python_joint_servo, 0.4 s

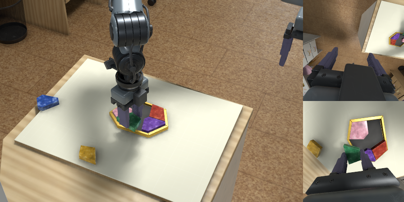R joints 103 57 -125 99 -65 3 55, 470 -382 72, 0 0 -100, -97 25 0, 41. L joints 155 3 -132 114 -30 47 -159, 389 15 340, 0 0 -100, 0 -100 0, 94. Torso joints 515. Camera 1213 38 955, -65 -31 -69, -44 90 0
right.servo_j([1.800, 0.988, -2.189, 1.719, -1.133, 0.061, 0.964])
right.gripper.move(0.041)
left.servo_j([2.704, 0.054, -2.305, 1.984, -0.531, 0.817, -2.769])
left.gripper.move(0.094)
torso.move(0.515)

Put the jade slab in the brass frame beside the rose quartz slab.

right.servo_j([1.777, 1.064, -2.170, 1.801, -1.141, 0.002, 0.657])
right.gripper.move(0.031)
left.servo_j([2.704, 0.053, -2.305, 1.983, -0.532, 0.817, -2.770])
